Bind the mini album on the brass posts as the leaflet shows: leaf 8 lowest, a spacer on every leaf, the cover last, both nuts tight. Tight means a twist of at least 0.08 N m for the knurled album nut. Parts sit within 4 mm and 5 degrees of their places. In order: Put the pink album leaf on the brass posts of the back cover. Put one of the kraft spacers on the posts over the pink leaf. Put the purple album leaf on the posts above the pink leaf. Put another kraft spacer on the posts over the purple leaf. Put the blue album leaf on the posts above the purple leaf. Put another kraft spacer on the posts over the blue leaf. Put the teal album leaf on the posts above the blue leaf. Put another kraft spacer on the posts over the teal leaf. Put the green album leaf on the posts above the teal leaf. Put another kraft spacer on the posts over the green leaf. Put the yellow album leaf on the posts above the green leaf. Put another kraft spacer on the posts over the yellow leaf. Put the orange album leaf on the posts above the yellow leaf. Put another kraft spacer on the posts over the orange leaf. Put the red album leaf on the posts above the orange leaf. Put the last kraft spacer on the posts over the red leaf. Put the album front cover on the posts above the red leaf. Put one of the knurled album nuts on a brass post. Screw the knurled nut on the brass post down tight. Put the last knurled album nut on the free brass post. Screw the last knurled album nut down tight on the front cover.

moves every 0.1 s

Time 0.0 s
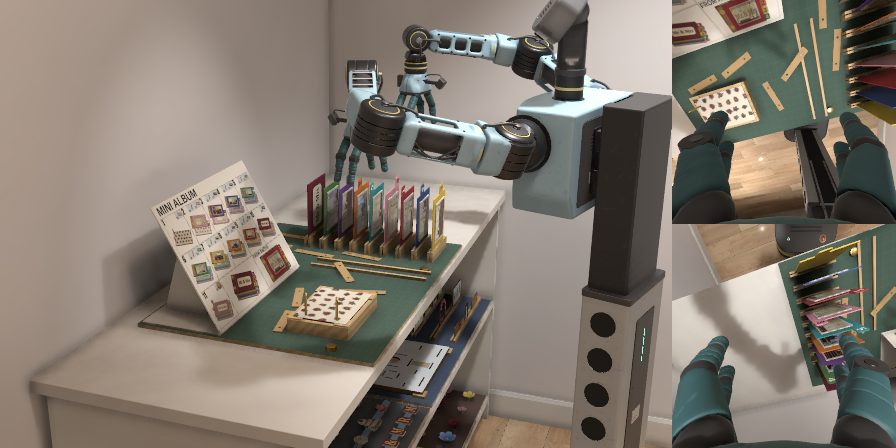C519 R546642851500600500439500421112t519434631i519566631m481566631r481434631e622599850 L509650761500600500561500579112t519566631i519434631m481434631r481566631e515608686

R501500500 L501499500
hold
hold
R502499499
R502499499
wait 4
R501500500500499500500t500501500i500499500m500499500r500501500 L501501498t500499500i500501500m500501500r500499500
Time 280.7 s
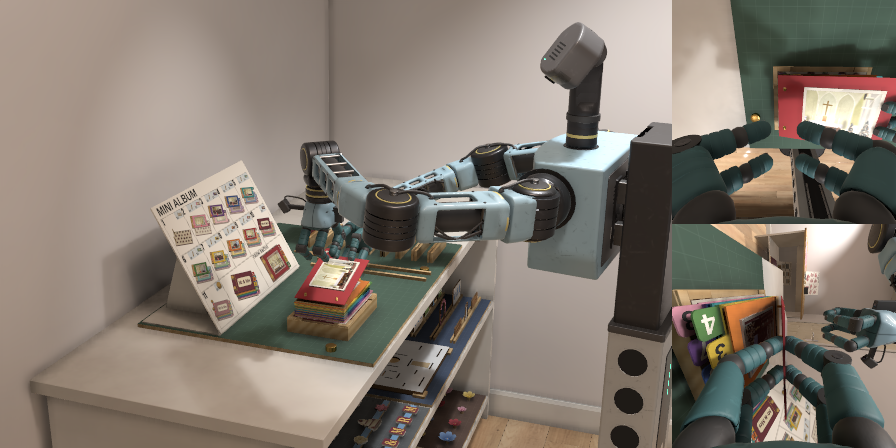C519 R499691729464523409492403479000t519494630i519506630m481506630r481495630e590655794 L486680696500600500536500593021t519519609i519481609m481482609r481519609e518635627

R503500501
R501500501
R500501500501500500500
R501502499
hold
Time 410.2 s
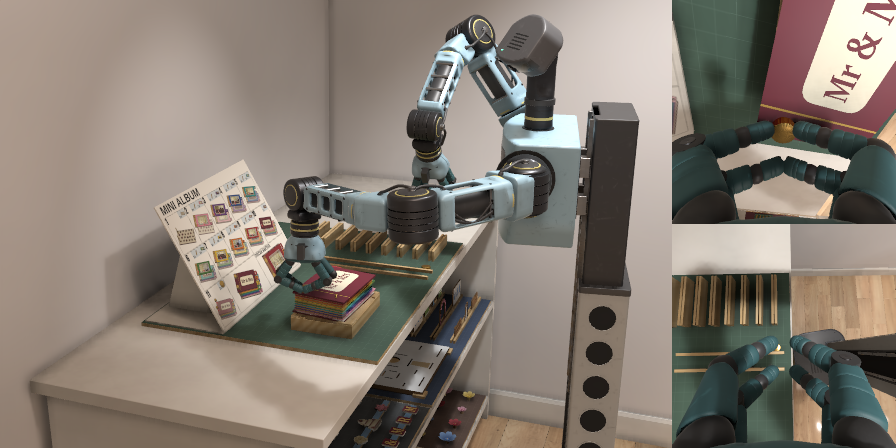C519 R553671779517588545593500464011t519487630i519514631m481514631r481486631e576582811 L477701699499600492599499483014t519515608i519484609m481493604r481506604e529640648

Lt500490493i500516489m500505495r500495495
Lt500489492i500517487m500507494r500493494
Lt500488491i500519485m500508493r500492493
L501499499t500487490i500520483m500509493r500491493
L500499499500501500500
L499499499500507500500
L499499499500514500500
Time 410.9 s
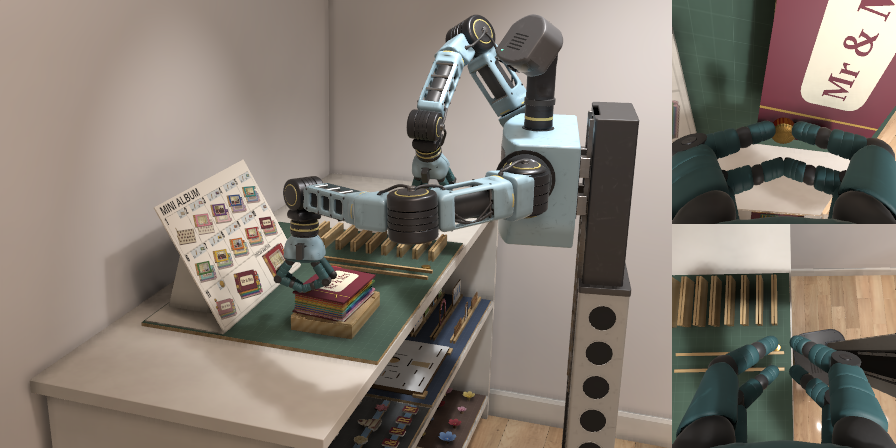C519 R553671780517588545593500464011t519487630i519514631m481514631r481486631e576582811 L477701700499600491598499478013t519514608i519485608m481495603r481505603e529640648

L498499500500518501500
L498500500500520500500
L497500500500520500500
L498499500500518500500
L498499499500512500500
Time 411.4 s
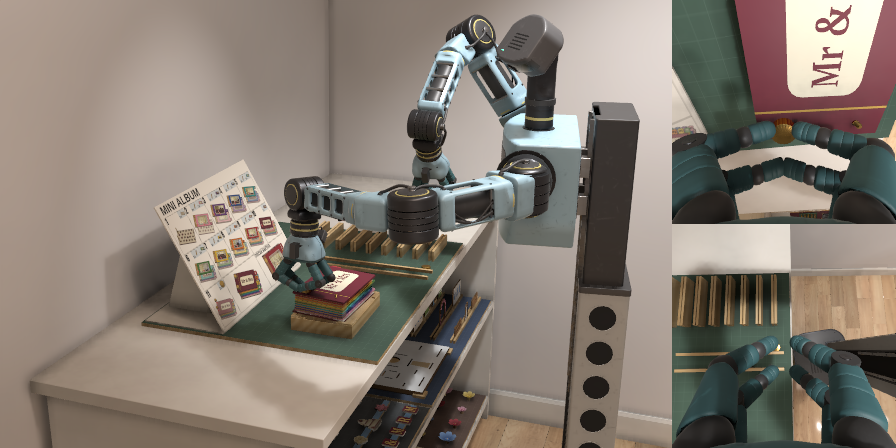C519 R553670779517588545593500464011t519487630i519514631m481514631r481486631e576582811 L476701700496600492588499452012t519514607i519485608m481495603r481505603e529640648

hold
hold
Lt500489493
hold
Lt500490494i500518485m500508494r500492494
L500500500t500495497i500509494m500504497r500496497
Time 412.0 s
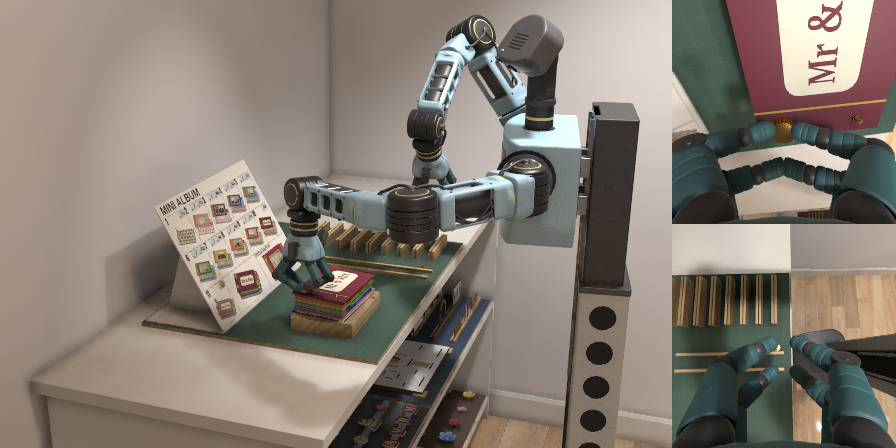C519 R553671779517588545593500464011t519487630i519514631m481514631r481486631e576582811 L476701700496600492586499449012t519513606i519485608m481495603r481505603e529640648

L501499502500499500500t500501500i500499500m500499500r500501500
L503499501500490500500t500503500i500497500m500497500r500503500
L505499500500477500500t500504500i500495500m500496500r500504500e499496500
L508500499500461501500t500508501i500493500m500489502r500511502
L510499500500447501500t500508502i500494500m500488504r500512504
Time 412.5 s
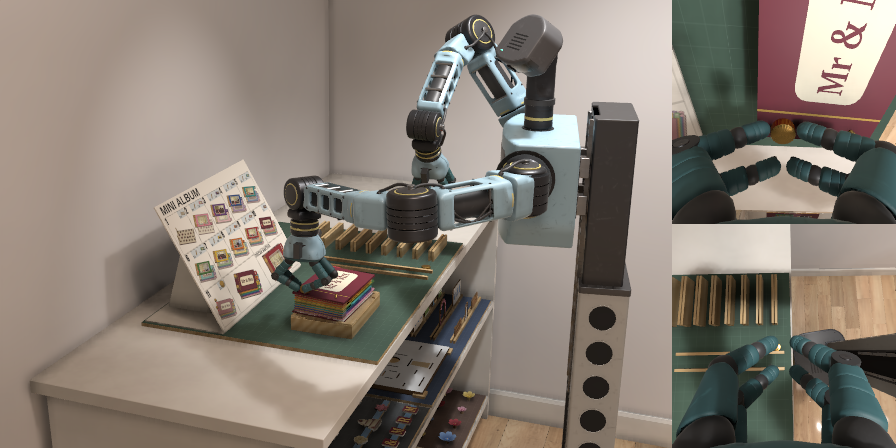C519 R553671779517588545593500464011t519487630i519514631m481514631r481486631e576582811 L477701700498600491597500477025t519520607i519479609m481487605r481512605e529639648

L512499501500438500500t500503502i500498500m500490504r500511504
L512499502500434500500m500494503
L511499503500433500500r500504502
L510499505500433500500m500498501
L509499507500433500500
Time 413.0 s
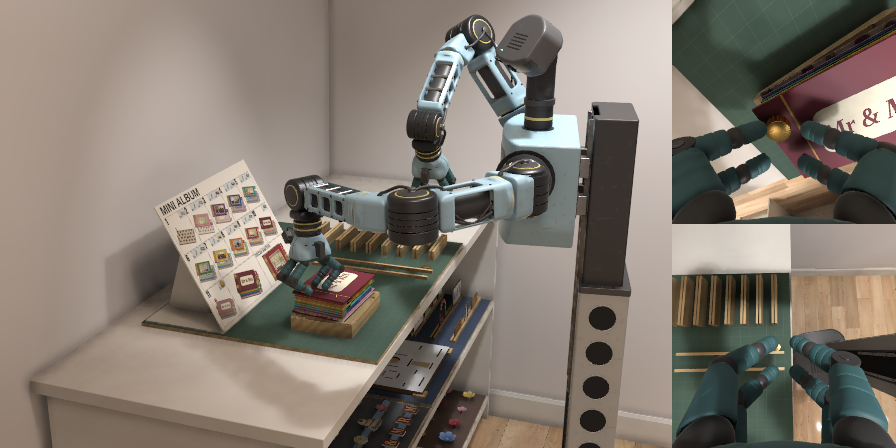C519 R553671779517588545593500464011t519487630i519514631m481514631r481486631e576582811 L482701701506600494574500567028t519522609i519477609m481479609r481521609e529640648

L508499509500432500500i500501500e499500501
L506499510500432500500e499498501
L504499511500433500500
L501499511500433500500
L499499511500433500500
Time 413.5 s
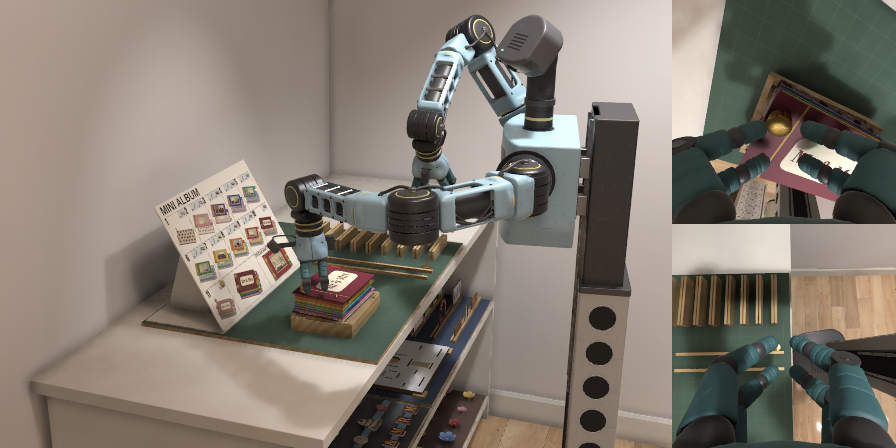C519 R553671779517588545593500464011t519487630i519514631m481514631r481486631e576582811 L483701705509600502483500599028t519522609i519478609m481479609r481522609e530640647

L497499510500433500500i500502499
L495499510500433500500i500501499
L494500508500433500500
L493500506500433500500t500498500i500502500m500502500r500498500
L492499504500439500500t500495500i500504500m500505500r500495500e499497501
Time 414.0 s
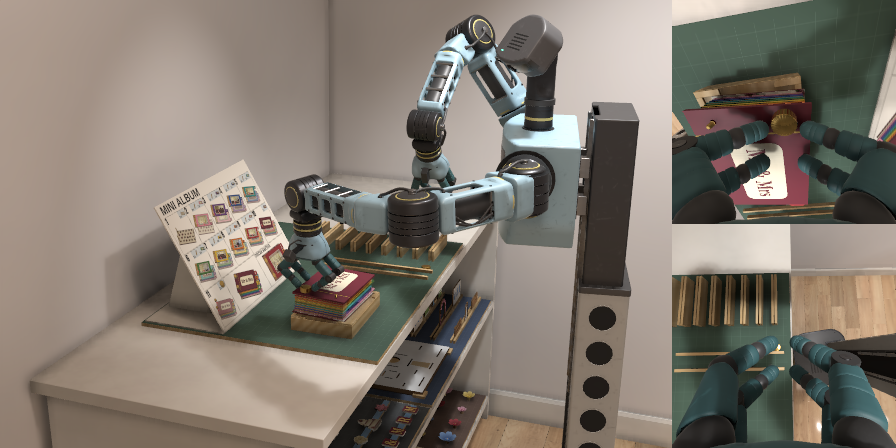C519 R553671779517588545593500464011t519487630i519514631m481514631r481486631e576582811 L480701709503600508408500540025t519521609i519480609m481480609r481521609e530641647

L493499503500448500500t500495500
L495499502500464500500t500495500i500504500m500505500r500495500
Lt500499499i500502499m500502499r500498499
Lt500495496i500508495m500507495r500493495
Lt500492493i500512491m500511491r500489491
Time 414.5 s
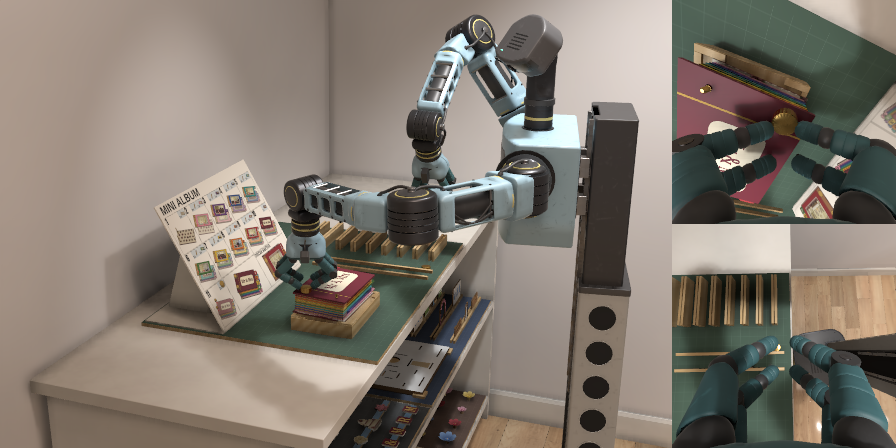C519 R553671779517588545593500464011t519487630i519514631m481514631r481486631e576582811 L478701709500600509400500501015t519516608i519485607m481487606r481513606e529640648

Lt500495496i500508495m500507495r500493495
Lt500496499i500504499m500501501r500499501
Lt500497500i500501501m500497504r500503504
Lt500498500i500500502m500495504r500505504
hold
